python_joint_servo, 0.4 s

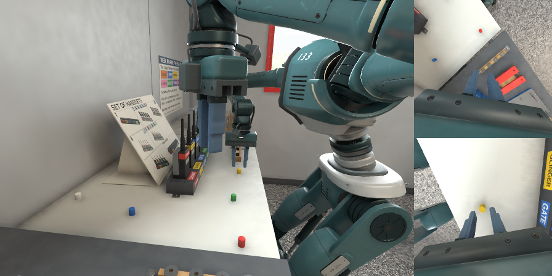R joints 86 28 -111 130 -108 75 14, 275 -76 38, 0 0 -100, 100 1 0, 30. L joints 115 88 -95 120 101 -107 68, 329 395 252, 0 0 -100, -57 82 0, 22. Torso joints 341. Base. Camera 288 727 346, 13 -96 -26, -99 -14 2
right.servo_j([1.495, 0.494, -1.933, 2.270, -1.886, 1.318, 0.251])
right.gripper.move(0.030)
left.servo_j([2.002, 1.529, -1.650, 2.091, 1.765, -1.865, 1.191])
left.gripper.move(0.022)
torso.move(0.341)
base.move(0.000, 0.000, 0.000)

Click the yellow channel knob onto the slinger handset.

right.servo_j([1.451, 0.482, -1.969, 2.243, -1.956, 1.299, 0.260])
